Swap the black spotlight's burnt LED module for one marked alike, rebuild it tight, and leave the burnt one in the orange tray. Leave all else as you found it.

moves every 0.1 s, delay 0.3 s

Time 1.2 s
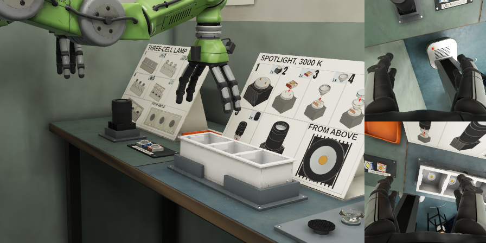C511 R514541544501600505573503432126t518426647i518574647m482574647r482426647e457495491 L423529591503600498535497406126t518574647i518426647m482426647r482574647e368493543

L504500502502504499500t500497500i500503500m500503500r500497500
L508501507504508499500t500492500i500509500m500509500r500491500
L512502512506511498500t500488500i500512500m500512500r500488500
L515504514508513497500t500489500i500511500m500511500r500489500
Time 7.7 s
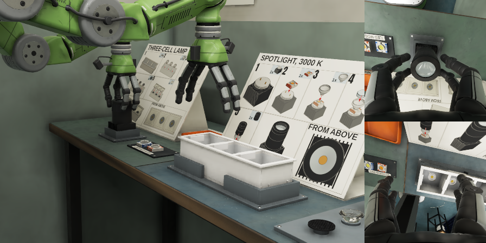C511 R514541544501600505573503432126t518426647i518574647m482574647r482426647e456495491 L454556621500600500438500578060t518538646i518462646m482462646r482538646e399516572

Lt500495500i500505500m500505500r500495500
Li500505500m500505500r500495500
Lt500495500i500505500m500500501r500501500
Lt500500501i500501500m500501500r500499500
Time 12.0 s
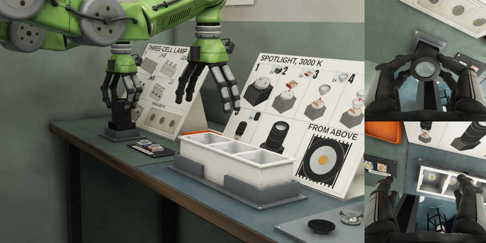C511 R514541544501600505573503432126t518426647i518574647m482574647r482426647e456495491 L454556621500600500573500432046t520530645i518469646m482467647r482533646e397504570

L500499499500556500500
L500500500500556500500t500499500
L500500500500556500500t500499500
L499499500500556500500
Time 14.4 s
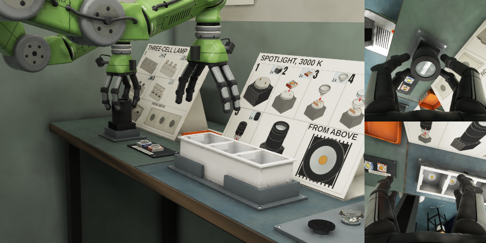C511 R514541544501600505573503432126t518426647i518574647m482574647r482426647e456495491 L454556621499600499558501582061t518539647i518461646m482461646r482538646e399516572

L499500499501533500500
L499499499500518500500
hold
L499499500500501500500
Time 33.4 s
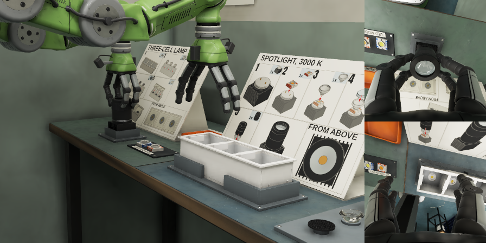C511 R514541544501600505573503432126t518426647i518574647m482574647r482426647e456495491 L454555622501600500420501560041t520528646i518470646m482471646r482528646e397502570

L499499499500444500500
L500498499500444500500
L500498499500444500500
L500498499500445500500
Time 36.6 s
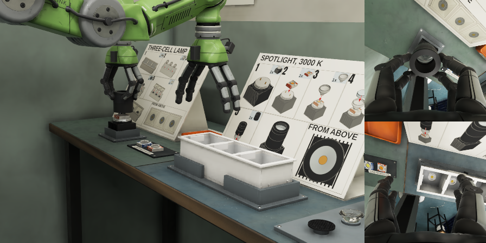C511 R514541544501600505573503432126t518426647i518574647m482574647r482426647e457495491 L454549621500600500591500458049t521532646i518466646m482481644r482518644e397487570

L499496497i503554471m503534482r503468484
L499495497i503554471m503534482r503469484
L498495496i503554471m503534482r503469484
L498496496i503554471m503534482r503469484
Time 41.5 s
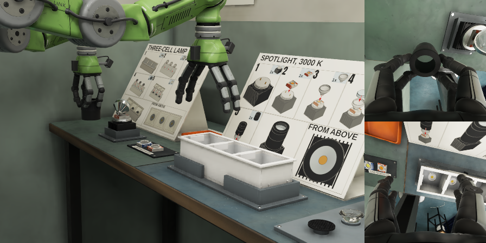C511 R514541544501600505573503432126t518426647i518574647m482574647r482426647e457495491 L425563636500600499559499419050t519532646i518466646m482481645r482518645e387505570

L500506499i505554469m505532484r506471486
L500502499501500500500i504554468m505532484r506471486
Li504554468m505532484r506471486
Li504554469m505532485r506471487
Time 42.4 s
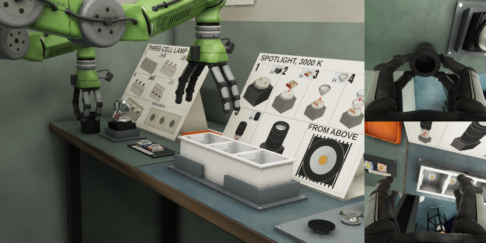C511 R514541544501600505573503432126t518426647i518574647m482574647r482426647e457495491 L425569636500600500556500417050t519532646i518466646m482481645r482518645e387508569

L499500499t499474491i503537486m503520492r503482493
Lt500495499i501507499m501504499r501497499
Lt500501500i500499500m500499500r500501500
Lt499501500i500499500m500499500r500501500
Lt499502500i500499500m500499500r500501500
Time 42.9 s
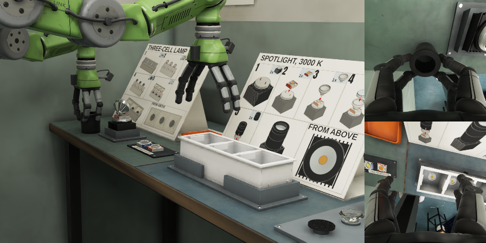C511 R514541544501600505573503432126t518426647i518574647m482574647r482426647e457495491 L425569636500600500556500417051t519533646i518466646m482480645r482519645e387508569

Lt499502500i500499500m500498500r500502500
Lt500507500i500494500m500488501r500512501
Lt500512500i500488500m500477501r500525501
Lt500509500i500490500m500480501r500522501
Lt500503500i500496500m500488500r500513500
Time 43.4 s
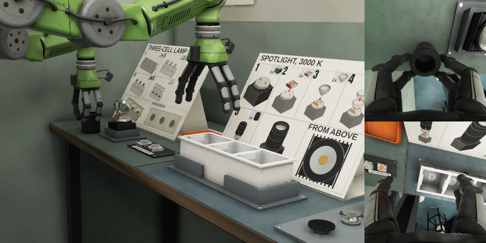C511 R514541544501600505573503432126t518426647i518574647m482574647r482426647e457495491 L425569636500600500556500417059t519537647i518462646m482476646r482523645e386508569

Lt500497500i500502500m500497500r500503500
Li500505500
Li500504500
hold
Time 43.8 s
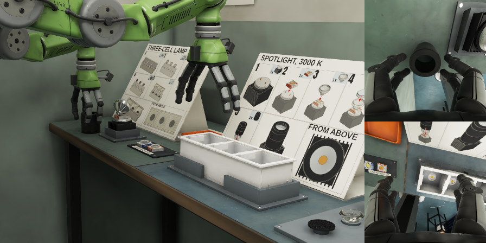C511 R514541544501600505573503432126t518426647i518574647m482574647r482426647e457495491 L425569636500600500556500417075t519545647i518454646m482457647r482543646e386508569

L500496499
L500487499
L500478498500498500500
L501469498499495501500
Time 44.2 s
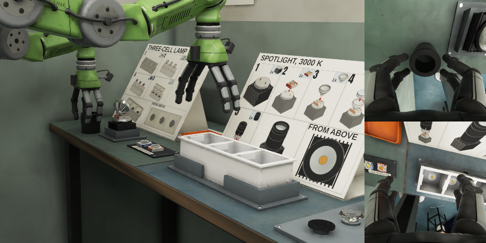C511 R514541544501600505573503432126t518426647i518574647m482574647r482426647e457495491 L425569636500600500556500417069t519543647i518457646m482458647r482542646e386508569

L504464497498490501500
L511461497497486502500
L518465494496484503500
L527470491496483503500
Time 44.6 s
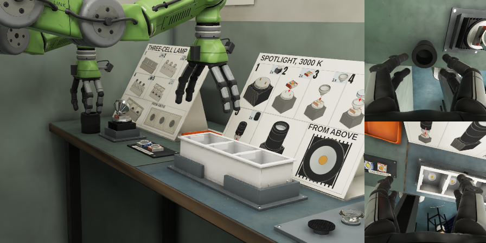C511 R514541544501600505573503432126t518426647i518574647m482574647r482426647e457495491 L426558635499600499562500421069t519543647i518458646m482458647r482542646e387503570

L533478489496483503500
L537486487497483503500
L538493487497483503500
L536498487497483502500
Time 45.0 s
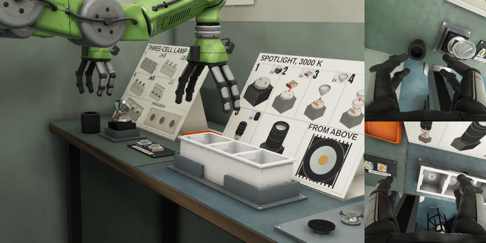C511 R514541544501600505573503432126t518426647i518574647m482574647r482426647e457495491 L436546632496600494578499438069t519543647i518458646m482458647r482542646e393493575

L532502488497485501500
L525504490497488501500e516497507
L517504494498492500500e512500506
L508502497e506501503
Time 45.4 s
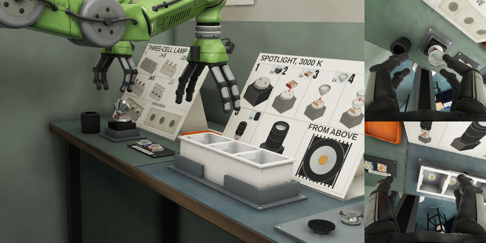C511 R514541544501600505573503432126t518426647i518574647m482574647r482426647e456495491 L451545627494599488591501458069t519543647i518458646m482458647r482542646e402487578

Le502500501
L499500499500500500500
L499499499
hold
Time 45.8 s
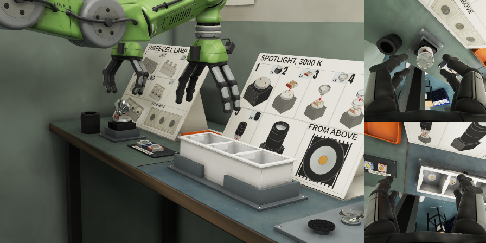C511 R514541544501600505573503432126t518426647i518574647m482574647r482426647e456496491 L456546626494599486593500464069t519543647i518458646m482458647r482542646e405487580

L499503499t500496500i500504500m500504500r500496500
L499514500t500493499i500510499m500510499r500490499
L499522500t500499500i500501500m500501500r500499500
L499523500t500495500i500507500m500507500r500493500
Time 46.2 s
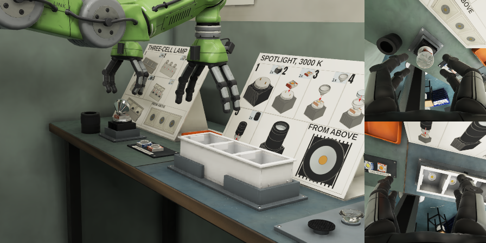C511 R514541544501600505573503432126t518426647i518574647m482574647r482426647e457496491 L456546626494599486593500464068t519542647i518458646m482458647r482542646e405487580

L500518499t500501501i500498501m500498501r500502501
L499513499m500499500
L499508499
hold
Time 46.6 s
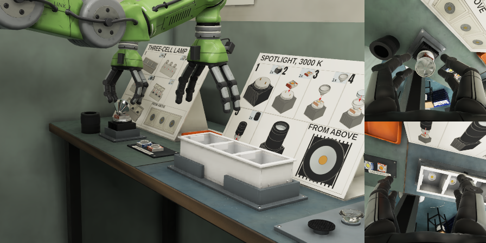C511 R514541544501600505573503432126t518426647i518574647m482574647r482426647e457496491 L456555626494599486593500464056t519537647i518464646m482464647r482535646e405491580

hold
hold
L500499499t500495500i500505500m500505500r500495500
L501498500t500490500m500510500
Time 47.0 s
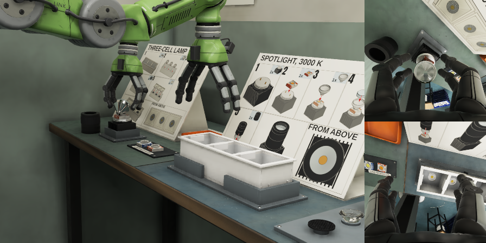C511 R514541544501600505573503432126t518426647i518574647m482574647r482426647e456496491 L456557626494599486593500464060t519539647i518462647m482462647r482538647e405492580

Lt500495500i500505500m500506500r500495500
Lt500494500i500505500m500505500r500495500
Li500506500m500504500r500494500
Lt500497499i500502499m500502499r500498499
Lt500495498i500507498m500508498r500493498
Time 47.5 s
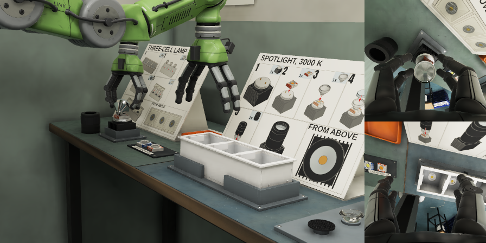C511 R514541544501600505573503432126t518426647i518574647m482574647r482426647e457496491 L456557626494599486593500464049t519532647i518466647m482469647r482533647e405492580

Lt500492498i500511497m500514497r500487497
Lt500490497i500514496m500517496r500483496
hold
Lt500506501i500493502m500502500r500496500
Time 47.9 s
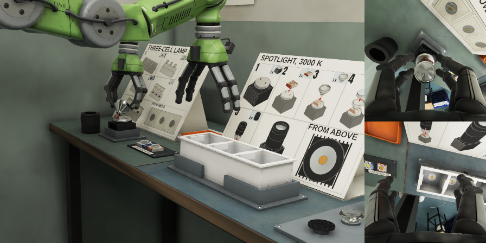C511 R514541544501600505573503432126t518426647i518574647m482574647r482426647e457496491 L456557626494599486593500464038t519527646i518472646m482470646r482531646e405492580

Lt500509503m500502501
L499496499r500495500
L499492499m500504500r500494500
L499490499m500505499
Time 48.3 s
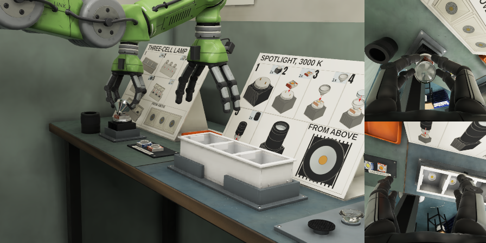C511 R514541544501600505573503432126t518426647i518574647m482574647r482426647e457496491 L456557626494599486593500464027t519522645i518479644m482470647r482531647e405492580

L499490499m500506499r500494499
L500490499m500507499r500493499
L500491499
Lm500508499r500492499
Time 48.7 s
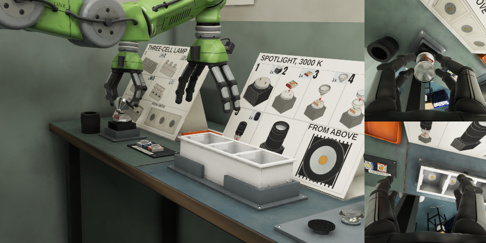C511 R514541544501600505573503432126t518426647i518574647m482574647r482426647e457496491 L456554626494599486593500464039t519528647i518472646m482469647r482530647e405490580

L499497499m500509498r500492498
Lr500491498
Lm500510498
L499499500501500500500m500510498
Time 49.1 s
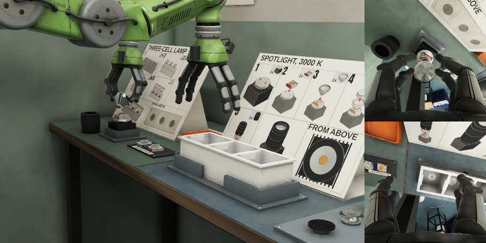C511 R514541544501600505573503432126t518426647i518574647m482574647r482426647e457496491 L456552626494599486593500464039t519528647i518472646m482469648r482530647e405489580

L497495503503500499500m500511497r500490497
L495492508506501497500
L491493514510502495500m500512497
L488496520512502494500m500512497r500489498
L486500523513502494500r500488498
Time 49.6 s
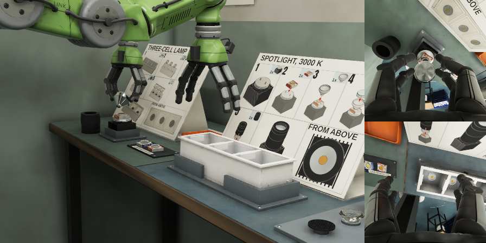C511 R514541544501600505573503432126t518426647i518574647m482574647r482426647e457496491 L456550627495599489593500464040t519528647i518472646m482470647r482530647e403489579

L486502524514503494500m500512497
L486505524515503494500m500513497r500487497
L487507524515503494500
L487509523514502494500r500486497
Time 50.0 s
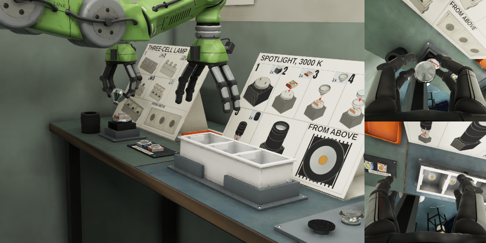C511 R514541544501600505573503432126t518426647i518574647m482574647r482426647e457496491 L451550636503600505592499461040t519528647i518472646m482470647r482531647e397495575

L487510522514502494500m500514497
L487512521515503494500r500485497
L487514520515503494500m500514496r500485496
L488518519515503494500m500515496r500484496
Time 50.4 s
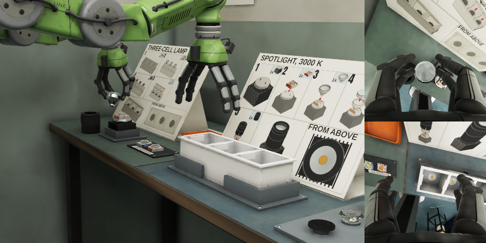C511 R514541544501600505573503432126t518426647i518574647m482574647r482426647e457496491 L447552646511597522591499458040t519528647i518472646m482470647r482530647e392500572

L490520517515502494500
L493522511513502494500m500516496r500484496
L495521506512502495500r500483496
L497519502509502496500
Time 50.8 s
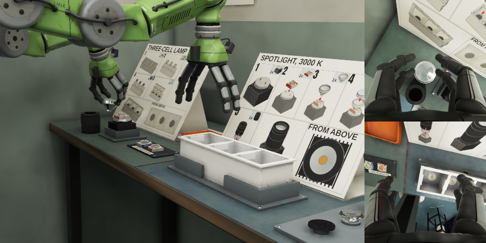C511 R514541544501600505573503432126t518426647i518574647m482574647r482426647e457496491 L442558655520590540589501454040t519528647i518472646m482470647r482530647e386507566

L498515500m500517496r500482496
L499509499502500499500
hold
Lm500518495r500481495
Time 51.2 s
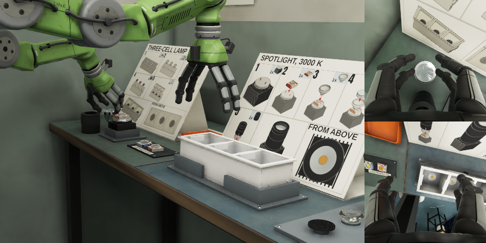C511 R514541544501600505573503432126t518426647i518574647m482574647r482426647e457496491 L440566659527581553588502452040t519528647i518472646m482470647r482530647e382513561

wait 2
Lm500519495r500480494
L500500499
Lm500520495
Lr500480494
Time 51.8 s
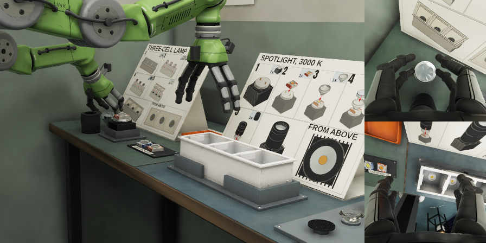C511 R514541544501600505573503432126t518426647i518574647m482574647r482426647e457496491 L440568659527580554588502452040t519528647i518472646m482470647r482530647e382514560

Lr500479494
Lm500521494
hold
L500500499501500499500m500522494r500479494
L500501499503500498500r500478494
L499503498504500498500
L499503499m500523494
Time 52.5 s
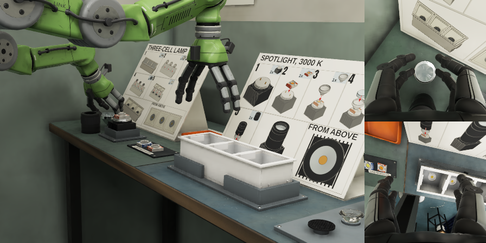C511 R514541544501600505573503432126t518426647i518574647m482574647r482426647e457496491 L440569659528580554588502452040t519528647i518472646m482470647r482529647e382514560

L499503499
L500502500m500524493r500477493
hold
L499501499
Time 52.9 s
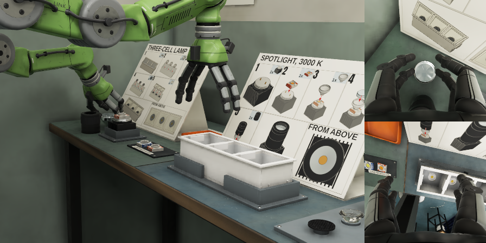C511 R514541544501600505573503432126t518426647i518574647m482574647r482426647e457496491 L440570659529577557588502452040t519528647i518472646m482470647r482529647e381515558

Lm500525493r500476493
hold
hold
Lt500502501i500498501m500500501r500501501
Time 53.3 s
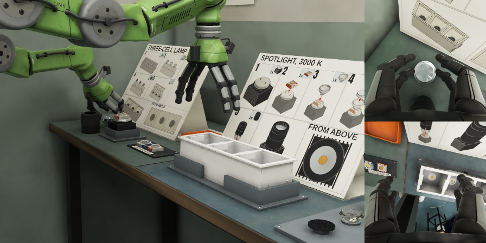C511 R514541544501600505573503432126t518426647i518574647m482574647r482426647e457496491 L440570659529577557588502452040t519528647i518472646m482470647r482529647e381515558

Lt500513503i500487503m500489503r500511503
Lt500528503i500470503m500475503r500523503
Lt500538500i500464501m500462499r500538500
Lt500533497i500466497r500535497
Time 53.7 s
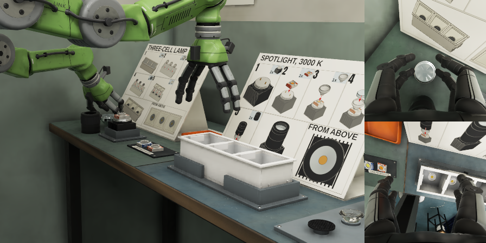C511 R514541544501600505573503432126t518426647i518574647m482574647r482426647e457496491 L440570659529577557588502452046t519531648i518469647m482468648r482532648e381515558

Lt500518497i500479496m500479496
Lt500508498m500490498
Lt500503499r500504499
Lt500503499i500498500
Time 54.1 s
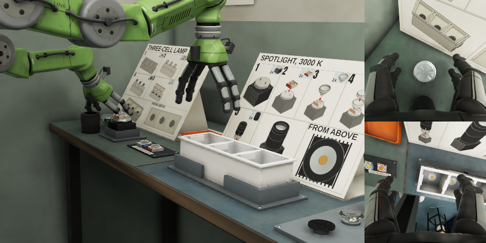C511 R514541544501600505573503432126t518426647i518574647m482574647r482426647e457496491 L440571659529577557588502452120t519569648i518433648m482433648r482567648e381515558

Lt500503499
L500497499t500495500i500504500m500502500r500497500e501492501
L500488499t500488500i500510500m500508500r500491500e500491500
L501478499500501500500t500487500i500512500m500511500r500488500
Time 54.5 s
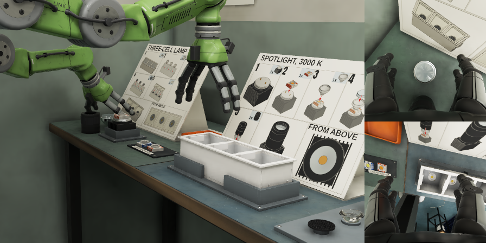C511 R514541544501600505573503432126t518426647i518574647m482574647r482426647e457496491 L440571659529577557588502452126t519575646i518426646m482426647r482574646e381515558

L506471496497505502500t500490500i500511500m500511500r500489500
L513467492493509505500t500493500i500511500m500510499r500489500
L522471483491512507500t500495500i500512500m500510499r500489500
L527480472491515507500t500495500i500511500m500510500r500489500
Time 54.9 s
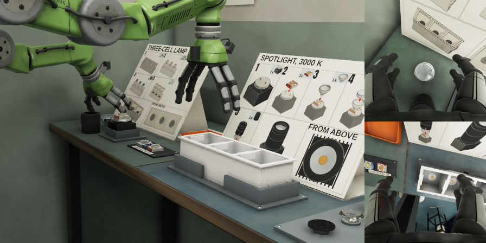C511 R514541544501600505573503432126t518426647i518574647m482574647r482426647e456495491 L441563658530578555586502450107t519561647i518438647m482437647r482562647e381512559

L526488460491517506500t500495500i500512500m500512500r500489500
L522493452492517504500t500493500i500512495m500512497r500488496
L516496449494517503500t500492500i500512491m500512494r500488492
L512498450496516501500t500492500m500512488r500488488
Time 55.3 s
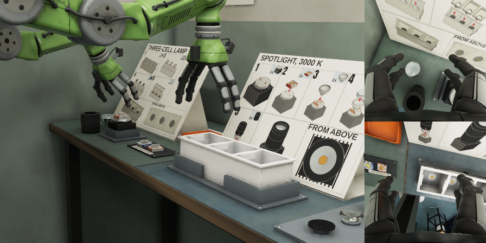C511 R514541544501600505573503432126t518426647i518574647m482574647r482426647e456495491 L451555648532586540575503434087t519555647i518451647m482449647r482550647e384507562

L510500459497514500500t500492496i500504493m500505493r500495493
L508501469498510500500t500491493i500503494m500504493r500497494
L506500483499506500500t500491490i500502496
Lt500495493
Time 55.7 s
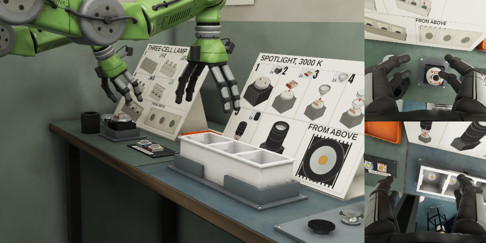C511 R514541543501600505573503432126t518426647i518574647m482574647r482426647e456495491 L457554629536589528559501419065t519545646i518464638m482465637r482535636e381506556

Lt500496494
Lt500498499i500502499m500502499r500498499
Re500495500 L498501499t500501501i500502497m500502497r500498497e500494500
L498509498500499500500t500497497i500504497m500504497r500496497e499496499
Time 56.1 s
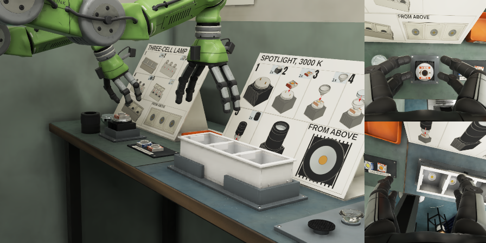C511 R514541544501600505573503432126t518426647i518574647m482574647r482426647e457495491 L459554624538589525555500416054t519536636i518466634m482466634r482534634e380506555

Re500497500 L498517498t500495495e499502498
L498520498500499500500t500494494
L499515500t500499499i500502499m500502499r500498499
L499512500t500498500i500506498m500506498r500494498
